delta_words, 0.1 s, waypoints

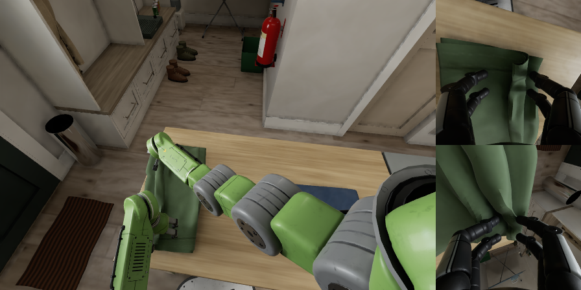R -259 790 541, -25 84 48, -94 -34 9, 27, tips 18 -22 146, 18 21 146, -18 21 146, -18 -21 146. L -207 802 190, -1 100 0, -100 -1 -7, 71, tips 18 44 147, 18 -43 147, -18 -44 147, -18 43 147. Base. Camera 1654, 0 81 59, 100 0 0

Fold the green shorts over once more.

R left 4 near 2 tipnear 1 cw 1 close 1i500500500m500500500r500500500 L left 6 down 1 away 1 tipaway 0 open 1t500500500i500500500m500500500r500500500 B500500500
